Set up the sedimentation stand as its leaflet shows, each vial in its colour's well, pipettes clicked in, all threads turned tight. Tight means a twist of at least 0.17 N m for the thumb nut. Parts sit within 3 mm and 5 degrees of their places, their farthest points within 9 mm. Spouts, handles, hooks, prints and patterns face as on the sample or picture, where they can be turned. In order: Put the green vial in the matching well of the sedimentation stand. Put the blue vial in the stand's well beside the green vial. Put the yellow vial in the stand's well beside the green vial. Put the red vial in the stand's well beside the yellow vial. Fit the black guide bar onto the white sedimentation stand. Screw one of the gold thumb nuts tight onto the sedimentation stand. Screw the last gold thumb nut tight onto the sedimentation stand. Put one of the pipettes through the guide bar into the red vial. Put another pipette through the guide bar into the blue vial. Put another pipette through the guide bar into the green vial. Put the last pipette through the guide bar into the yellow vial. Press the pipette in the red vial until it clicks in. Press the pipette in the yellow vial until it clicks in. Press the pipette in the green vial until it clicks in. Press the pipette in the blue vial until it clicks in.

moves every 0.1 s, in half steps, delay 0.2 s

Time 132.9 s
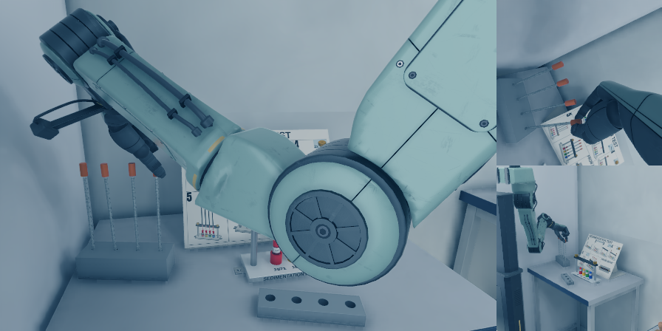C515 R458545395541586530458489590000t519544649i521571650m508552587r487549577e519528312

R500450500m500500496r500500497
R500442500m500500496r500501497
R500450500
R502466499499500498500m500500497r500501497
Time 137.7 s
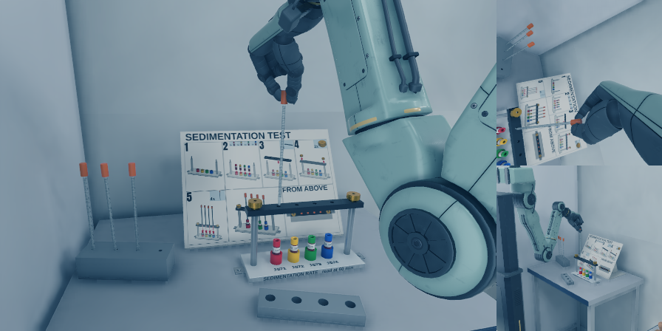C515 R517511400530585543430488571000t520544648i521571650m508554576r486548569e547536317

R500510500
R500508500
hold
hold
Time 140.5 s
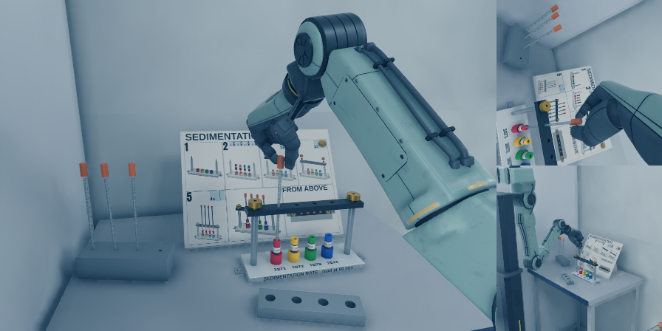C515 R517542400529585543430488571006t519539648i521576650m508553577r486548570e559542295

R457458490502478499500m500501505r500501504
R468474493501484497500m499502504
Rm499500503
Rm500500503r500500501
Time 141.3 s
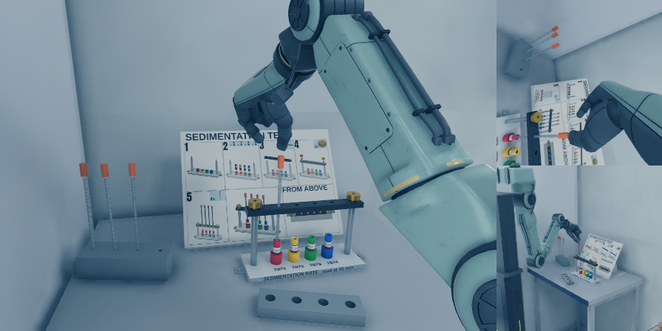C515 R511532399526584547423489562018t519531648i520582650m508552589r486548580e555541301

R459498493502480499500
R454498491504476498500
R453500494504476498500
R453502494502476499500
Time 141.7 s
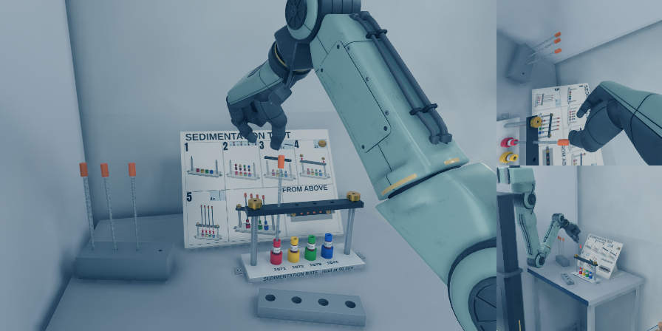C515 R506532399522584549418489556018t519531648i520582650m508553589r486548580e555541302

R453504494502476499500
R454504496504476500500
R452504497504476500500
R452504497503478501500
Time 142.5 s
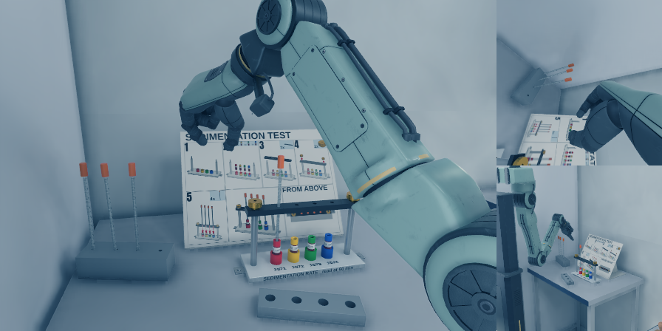C515 R485533397506581558404488526018t519531648i520582650m508553589r486548580e551540305

R450502498504476500500
R452502497504476500500
R452500497503476501500
R453502499503478501500
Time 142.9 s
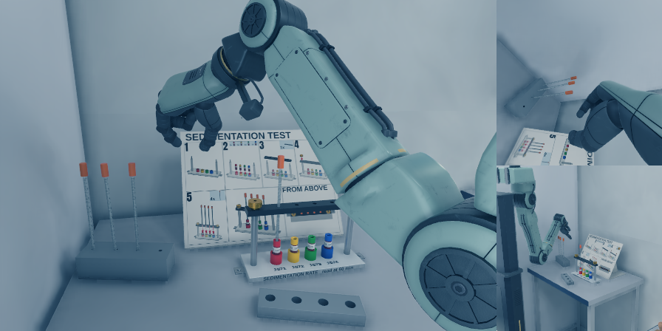C515 R474533397495580560401488507018t519531648i520582650m508553589r486548580e548539308

R454502498503478501500
R454502496503476501500
R454502498503478501500
R459504498503480501500
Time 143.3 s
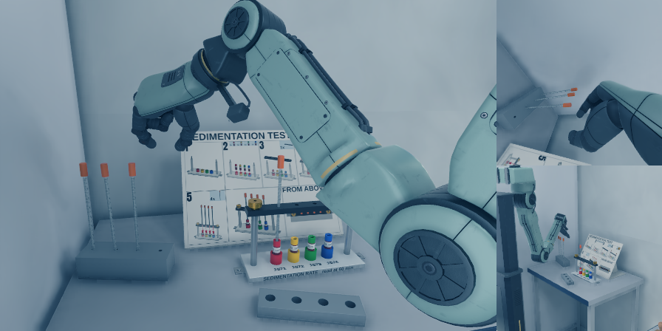C515 R462534396485578561401489490018t519531648i520582650m508553589r486548580e544537312

R463506498501480502500
R470508497501484502500
R478510500501488502500
R482512500501492502500
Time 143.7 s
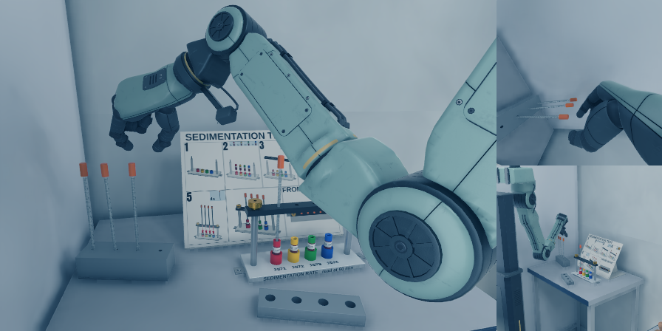C515 R451535395473577558405489471018t519531648i520582650m508553589r486548580e540535317

R488514499501494502500
R495510498
hold
hold
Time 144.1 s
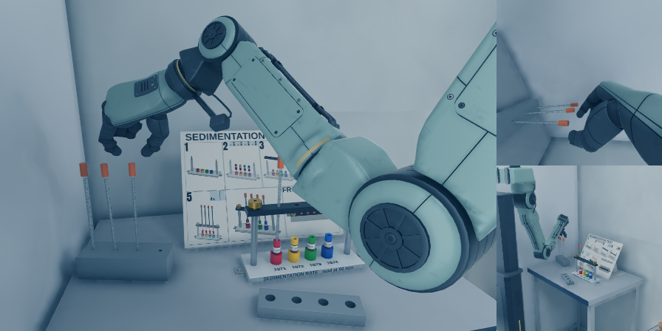C515 R447537395468576557407488465018t519531648i520582650m508553589r486548580e539534318

R500512500t500501500
R500526500t500504500i500497500
R500530500
R500526500t500504500i500497500
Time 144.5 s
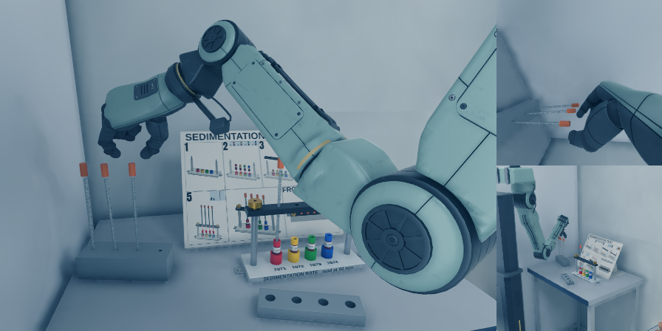C515 R446539395468576557407488464018t519531648i520582650m508553589r486548580e540534317

R502520499t500503500i500496500
R502512499t500503500
R500506500t500503500i500496500
Rt500503500i500496500
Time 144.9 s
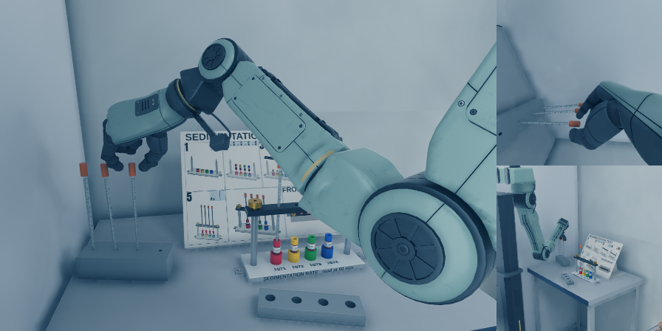C515 R446544395468576557407488464012t519535648i520579650m508553589r486548580e541535315

Rt500503500i501496500
Rt500503500i501496500
Rt500503500i501496500
Rt500503500i500496500
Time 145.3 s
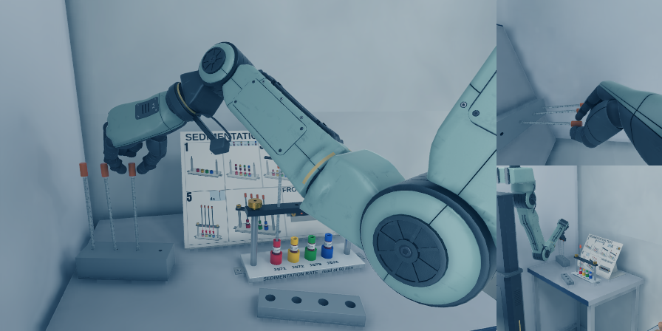C515 R446545395468576557407488464005t520539648i521574650m508553589r486548580e541535315

R500496500t500504500i500496500
R500484500t500501499i500498499
R500468500t500505498i501495498m500500498r500500498
R500452500t501509497i502492497m500500496r500500496
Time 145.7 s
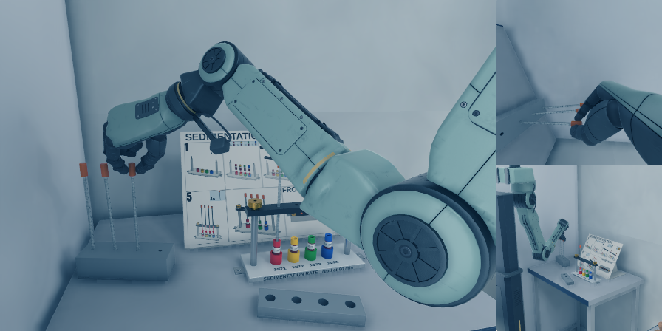C515 R446545395468576557407488464001t520541649i521570650m508553589r486548580e541535315

R500442500
R500448500499500498500i501492498m500500496r500500496
R500464500m500500496r500500497
R500482500m500500496r500500497
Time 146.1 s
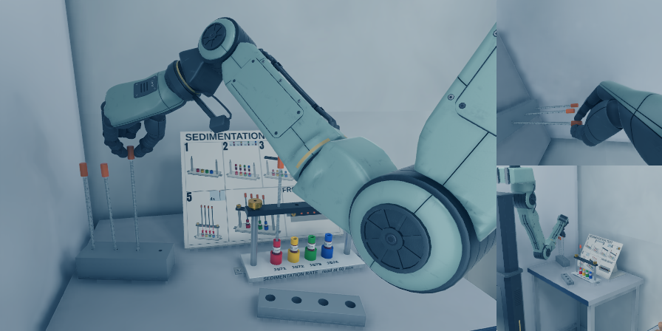C515 R446535395468576557407488464000t520542648i522569650m508553586r486549576e539534318

Rt501509497i501491497m500500496r500501497
hold
Rm500500497r500501497
Rm500500497r500498499
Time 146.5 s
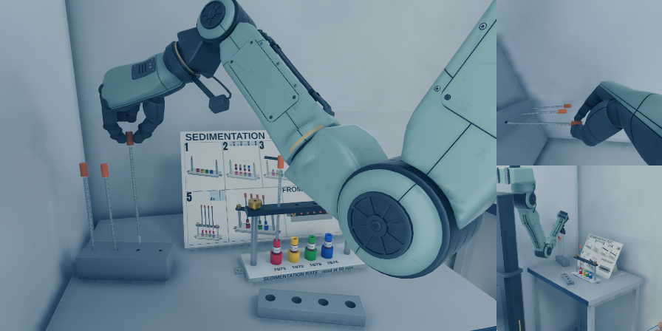C515 R446530395469576557407488464000t520542648i522569650m508553581r486549572e537533320

Rr500498499
hold
Rr500498500
hold
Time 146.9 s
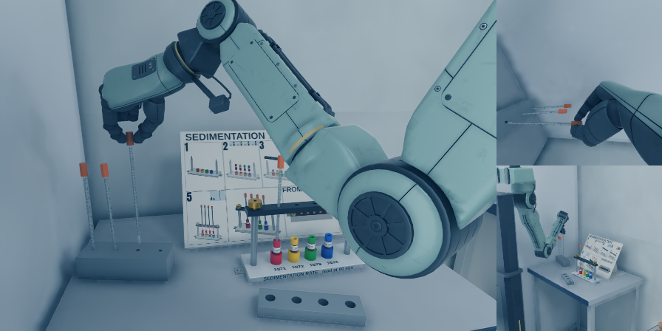C515 R446530395469576557407488464000t520542648i522569650m508553577r486548570e537533320

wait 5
R510488502500502500500
R524476504500504500500
R549470509501508502500
R573470513503514501500
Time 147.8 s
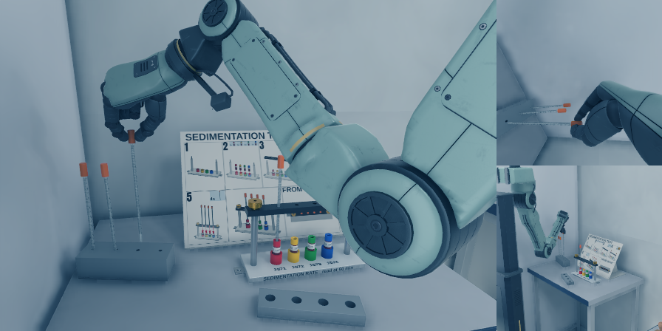C515 R448529395469576557407488465000t520542648i522569650m508553577r486546570e537533320

R588472515502516499500
R593474517500516500500
R594476519500518500500
R595474521502518499500
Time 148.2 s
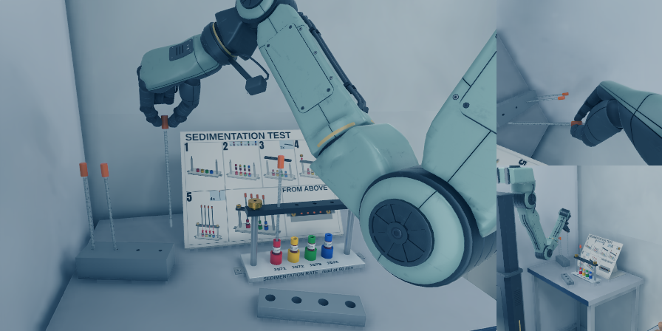C515 R465522398474575561404488474000t520542648i522569650m508553577r486546570e542534320

R596474520502518499500
R596472520502518499500
R596472518502518499500
R595472516502520499500
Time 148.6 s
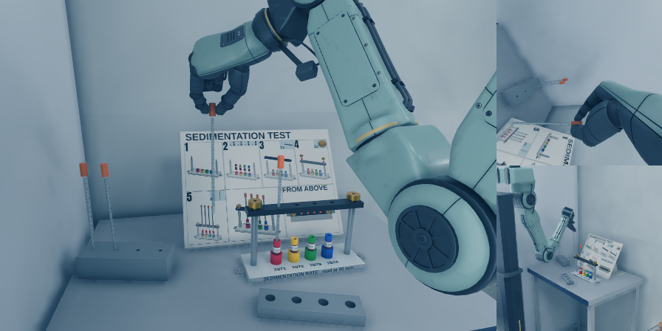C515 R486517402482574564402487487000t520542648i522569650m508553577r486546570e549536319

R596474513500520500500
R595474512500518500500
R596476511499518498500
R599480507499520498500
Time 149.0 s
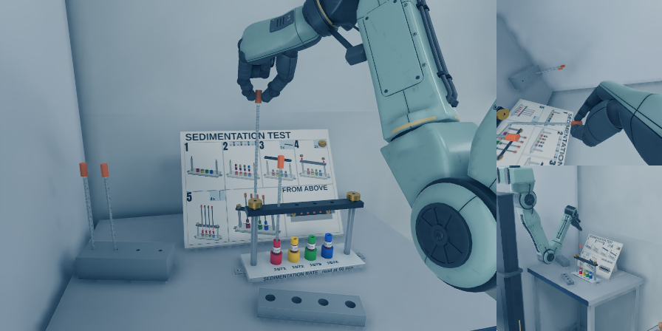C515 R508511406491574567401487501000t520542648i522569650m508553577r486546570e555536319

R600486505499520498500
R598492501499518498500
R589498499497518499500
R574506497497516499500
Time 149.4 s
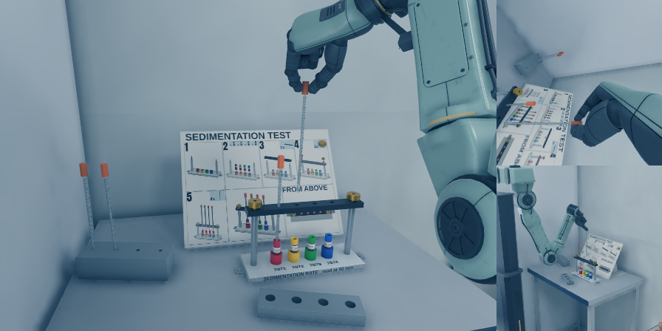C515 R527507407499574567402487513000t520542648i522569650m508553577r486546570e562536320

R550514498499510498500
R527518500499506498500
R511514499
hold
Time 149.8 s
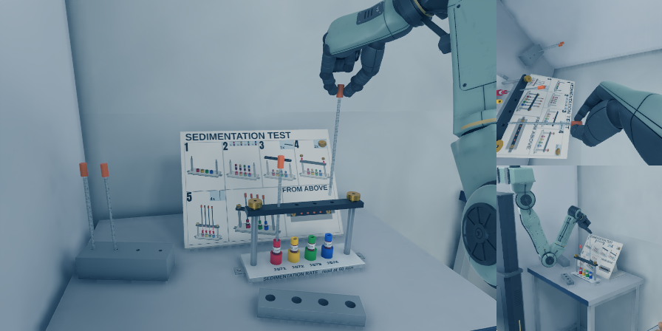C515 R544509406506575566404487524000t520542648i522569650m508553577r486546570e567537318

hold
hold
R501504502
R499508503
R498510501
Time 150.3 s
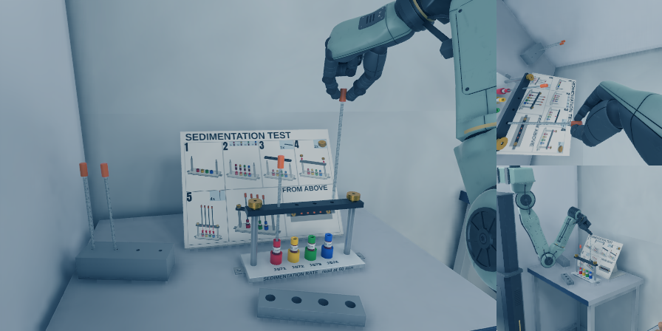C515 R545510406507575566404488525000t520542648i522569650m508553577r486546570e567538316

R499508498
R499508498
R500510500
hold
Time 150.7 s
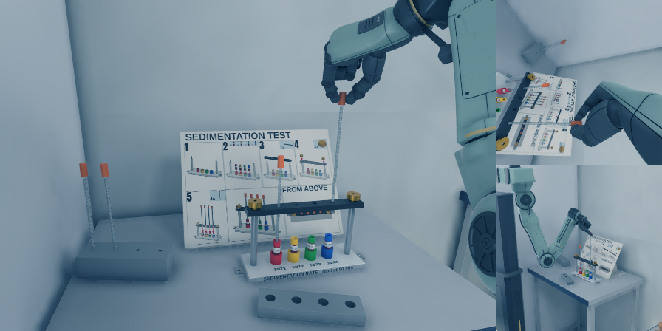C515 R545512406507575566404488525000t520542648i522569650m508553577r486546570e567538314

hold
R500500500
hold
R500502500
R500518500
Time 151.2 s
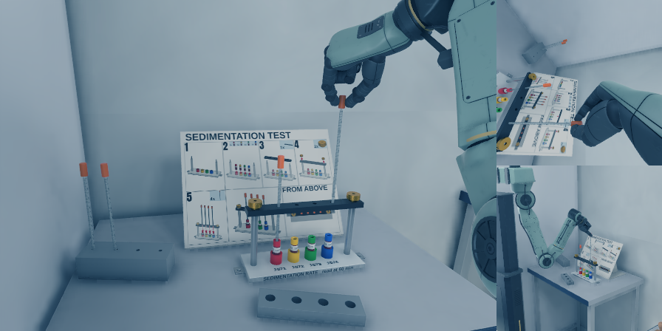C515 R545513406507575566404488525000t520542648i522569650m508553577r486546570e567539313

R500538500
R499566498
R499586498
R499590498
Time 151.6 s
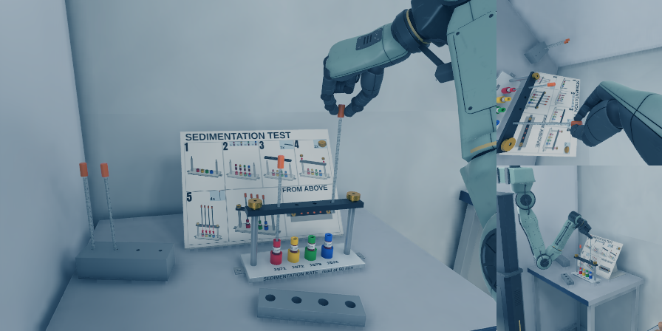C515 R545517406507575566404488525000t520542648i522569650m508553577r486546570e566540309

R500582500
R500564500
R500542500
R500520500
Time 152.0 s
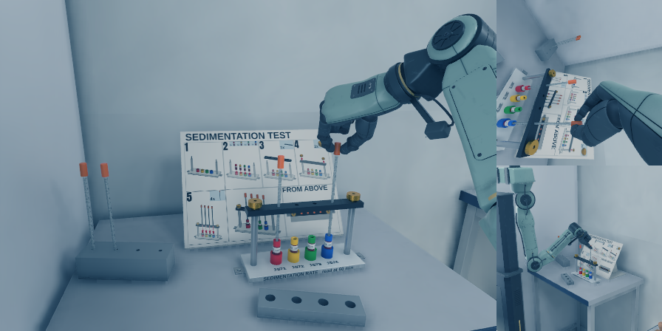C515 R545538406507575566404488525000t520542648i522569650m508553577r486546570e565542295

hold
hold
R500502500t501505499i501496499
Rt501500500i500499500
Rt500499500i500501500
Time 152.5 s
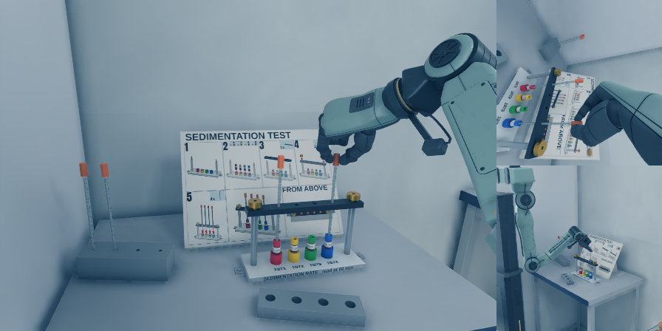C515 R545542406507575566404488525000t520542648i522569650m508553577r486546570e565542291

hold
Rt500499500i500501500
Rt500499500
R500498500t500495500i499505500m500500501r500500501
R500494500t500491500i498510500m500499506r500501505
R500480500m500499505r500501506
R496466500i499506500r500501506
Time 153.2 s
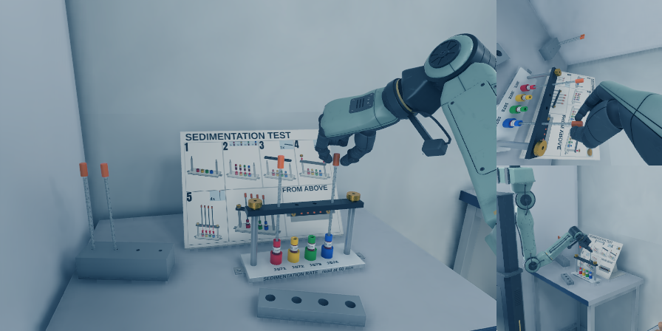C515 R545542406507575566404488525007t519537648i521574650m508553578r486546571e565542291

R473454495500492500500m500498505r500501505
R452454492500486500500r500501503
R464470495500490500500
Rm500501502
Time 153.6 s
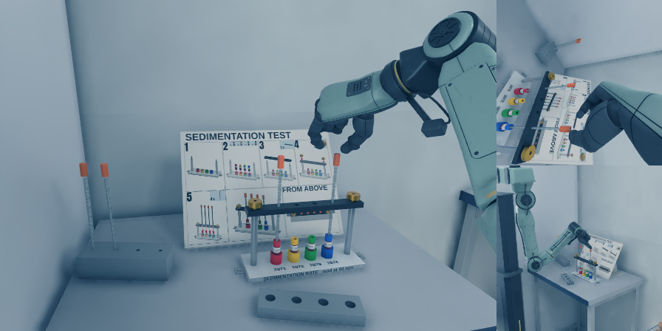C515 R541534406505575566403488521016t519531648i520582650m508551585r486547579e565542295

hold
Rm499501502
R496500500501498502500m499501502
R466496494500490500500
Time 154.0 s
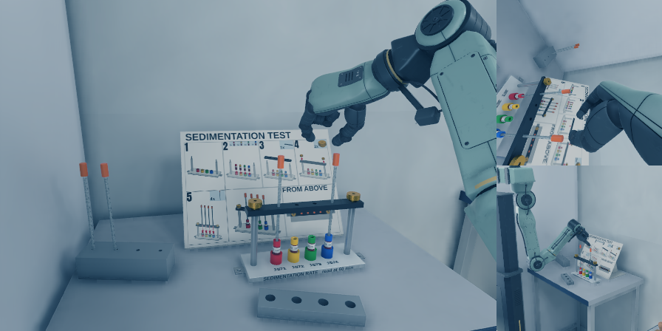C515 R538532405503575566402488518016t519531648i520582650m508551587r486548579e565542298

R436494491500482500500m500501501
R424496490500480500500m500501501
R421498489500478500500
R422500491500478500500
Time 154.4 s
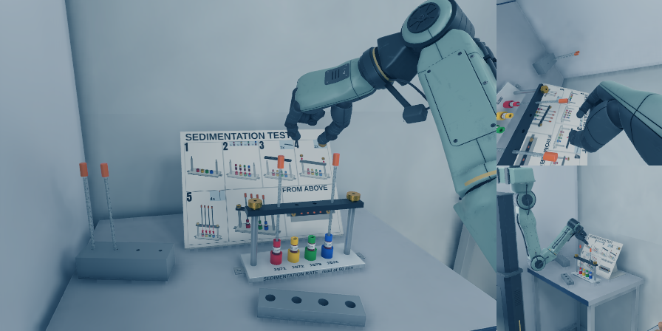C515 R530531404498575566401488511017t519531648i520582650m508552589r486548579e564541299

R424502490500478500500
R424502490498476501500
R422502491498476501500
R422504491501478502500
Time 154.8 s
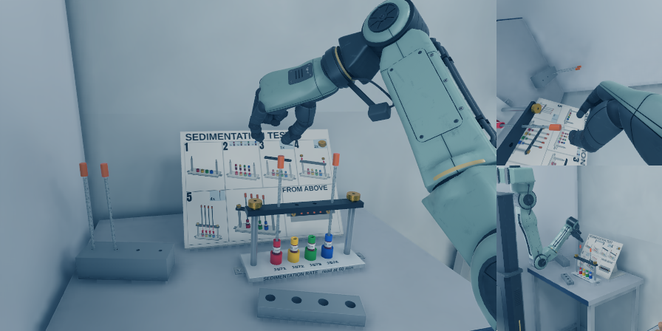C515 R510531402487575565401489492017t519531648i520582650m508552589r486548579e561541304

R422504491501478502500
R423504493498478501500
R423504493498478501500
R423504493500476500500
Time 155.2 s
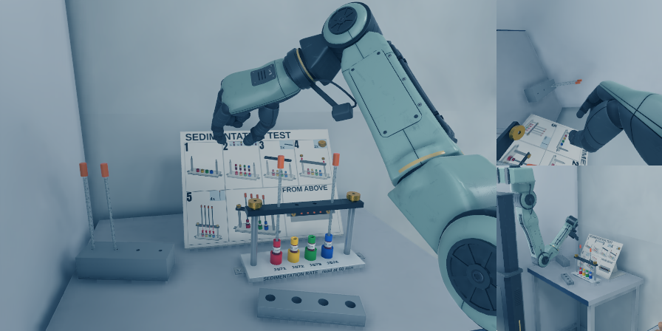C515 R492532400476575561404489476017t519531648i520582650m508552589r486548579e557540309

R423502493501476502500
R422502491499478503500
R422502491498478501500
R423500493500478500500
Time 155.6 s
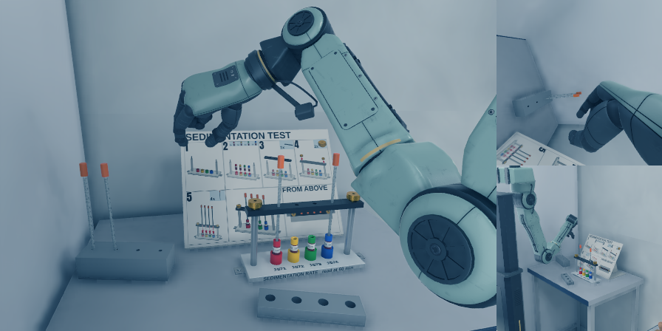C515 R475533398466575556409489460017t519531648i520582650m508552589r486548579e551537316

R423500493500478500500
R423502493500478500500
R425502492500478500500
R429504492501478502500
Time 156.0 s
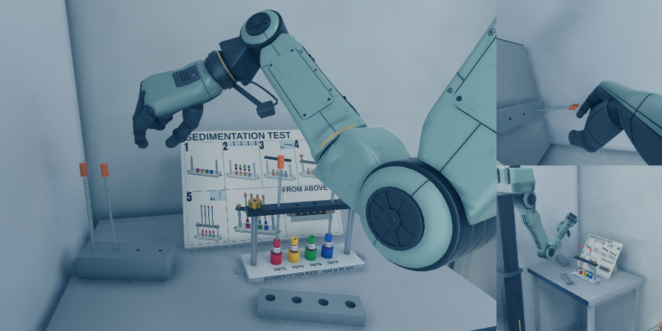C515 R457533396457576549417489445017t519531648i520582650m508552589r486548579e543533323

R435506494499480503500
R445508496498484501500
R454510496500488500500
R469514495500492500500
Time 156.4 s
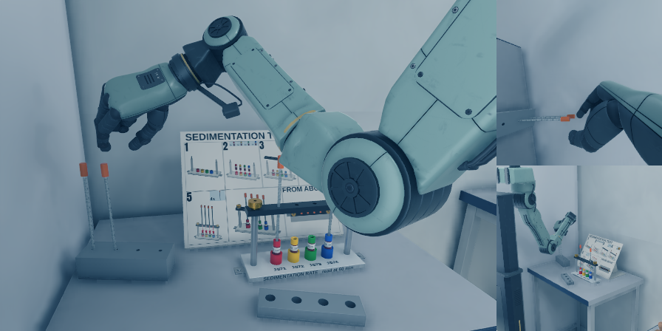C515 R443534395450576542426489434017t519531648i520582650m508552589r486548579e535528330

R483516497500494500500
R493510499
hold
hold
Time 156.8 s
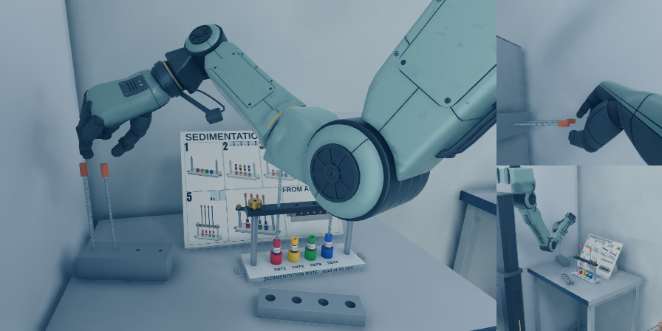C515 R435537394448576539431489429017t519531648i520582650m508552589r486548579e531525332

R500500500
R500502500i500498500
R500512500t501503501i501494500
R502524499
R502530499t500504500i500494500
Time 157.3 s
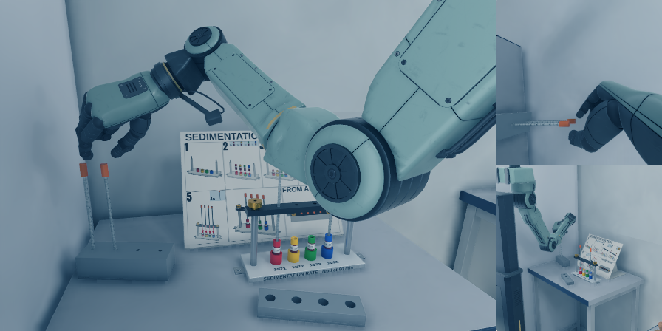C515 R434538394448576539431489429016t519531648i520581650m508552589r486548579e531525332

R502526499t500505500i501494500
R500520500t500505500i501494500
R500514500t500504500i501494500
Rt499505500i500494500
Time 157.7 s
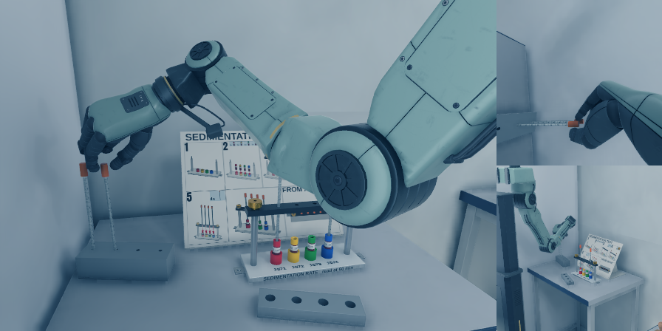C515 R435544393448576538431489429007t520536649i521573650m508552590r486548579e532526331

Rt499505500i500494500
Rt500501499i500498499
Rt501505498i501494498m500500499r500501499
Rt502509497i502491496m500500496r500500497
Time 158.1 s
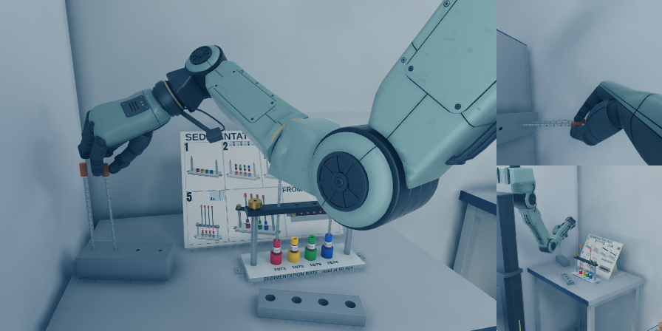C515 R435545394448576538431489429001t519540649i521568651m508552590r486548579e532527330

Rt502511497i502490496r500500496
R500496500t501510497m500500496
R500484500t501511497i501491497m500500496r500500497
R500468500m500500496r500500497
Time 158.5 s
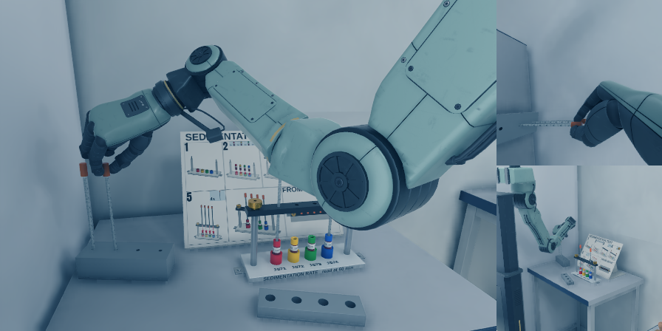C515 R435545394448576538431489429000t520540648i522567650m508552586r486548576e532527330

R500452500m500500496r500501497
R500442500m500500496r500501497
R500448500
R500466500i502490497m500500497r500501497
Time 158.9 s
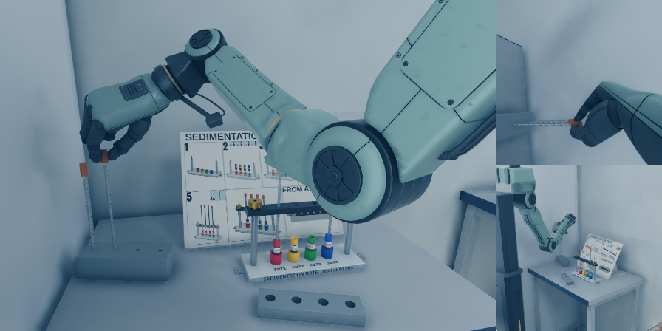C515 R435539394448576539431489429000t519541648i522567650m508553582r486549572e531526332

R500484500
Rm500501497r500501498
hold
Rr500502499
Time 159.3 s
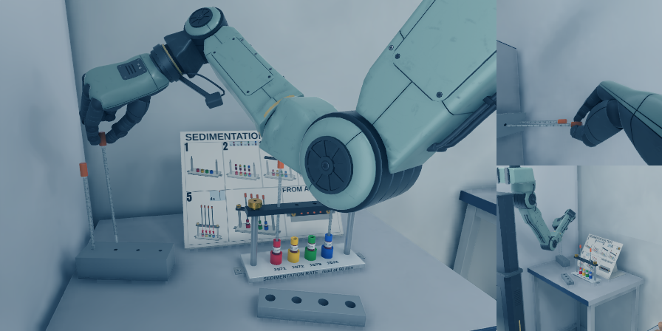C515 R435531394448576538431489429000t519541648i522567650m508553577r486550569e529524334

Rr500499500
hold
hold
Rr500499501
hold
Rr500499501
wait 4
R510486502500502500500
R523472502500508500500
R551468504500516500500
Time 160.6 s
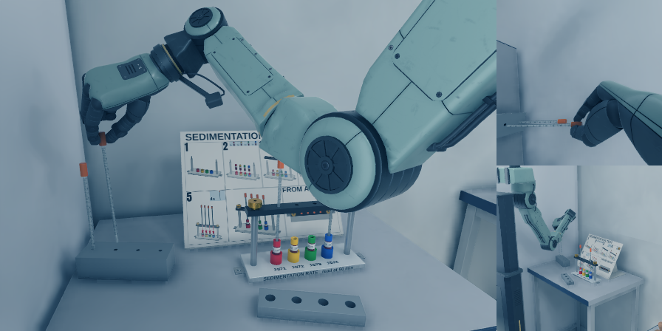C515 R435531394448576538431489429001t519541648i522567650m508554576r486548569e529524334

R575472508501524502500
R592474511499530503500
R597478513498530501500
R598480514500532500500
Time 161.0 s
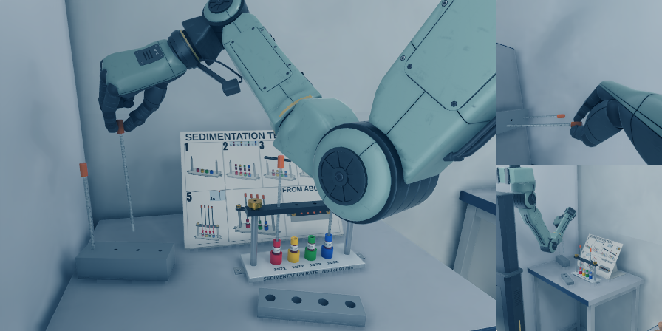C515 R445524395452575545423488437001t519541648i522567650m508554576r486548569e534527331

R596480518500532500500
R596478520500532500500
R597478522500532500500
R596478520501532502500
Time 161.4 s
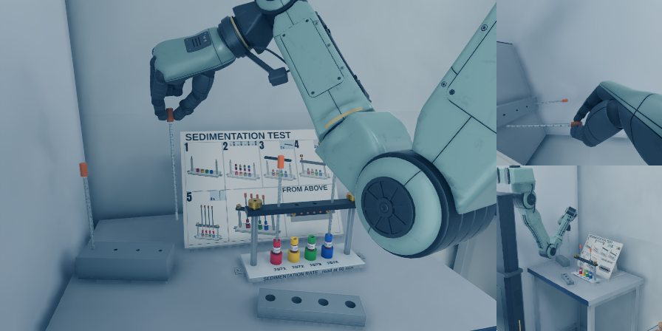C515 R465520398461575553412487454001t519541648i522567650m508554576r486548569e544532326

R595476521501532502500
R596476520500532500500
R596476518502534499500
R596478515502534499500
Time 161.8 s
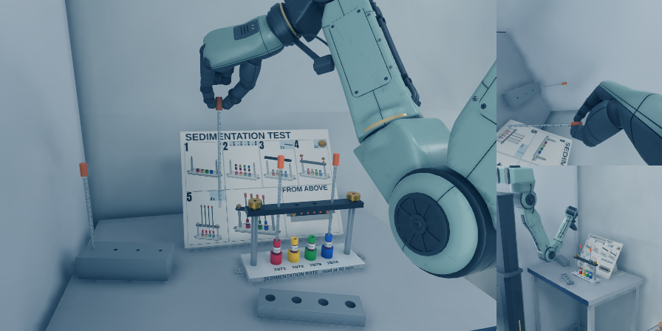C515 R486515402474574561404485476001t519541648i522567650m508554576r486548569e552535322

R598478510500534500500
R600482505497534499500
R598488499497534499500
R588494493500532500500
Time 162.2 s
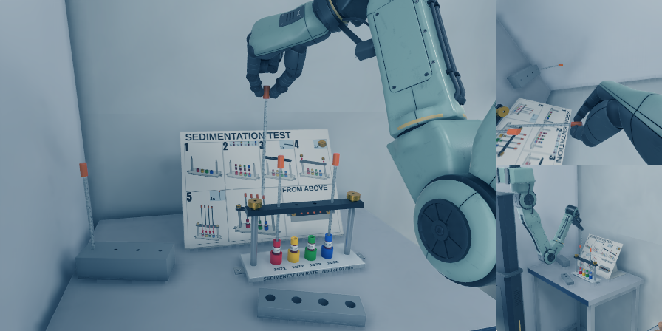C515 R511509406491574567401485504001t519541648i522567650m508554576r486548569e557536320

R575502490500528500500
R552512492499520498500
R529520495499512498500
R510516497
